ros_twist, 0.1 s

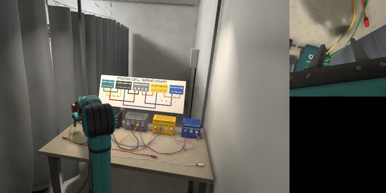R 576 264 101, 36 35 -87, -70 71 -1, 59. Base. Camera -642 -194 721, 95 -1 -31, 0 -100 3

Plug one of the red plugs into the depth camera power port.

twist: {linear: {x: -0.081, y: 0.104, z: -0.050}, angular: {x: -0.03, y: -0.02, z: 0.67}}
gripper: {position: 0.059}
cmd_vel: {linear: {x: 0.000, y: 0.000}, angular: {z: 0.00}}
